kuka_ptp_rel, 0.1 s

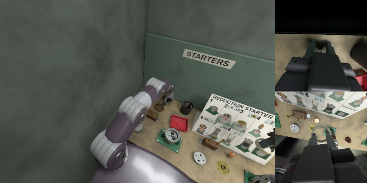R joints 31 24 11 91 1 54 -56, 428 -409 245, 1 0 -100, 41 -91 0, 33. L joints -9 65 16 57 1 20 -1, 650 90 17, 36 -6 -93, -17 -99 0, 38. Torso joints 771. Base. Camera 12 36 794, 57 32 -75, 48 -88 0

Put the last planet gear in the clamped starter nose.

R: GRIP(72.7)
L: PTP_REL {A1 0.02, A2 0.03, A3 -0.02, A4 -0.03, A5 -0.01, A6 0.09, A7 -0.03}
L: GRIP(0.3)
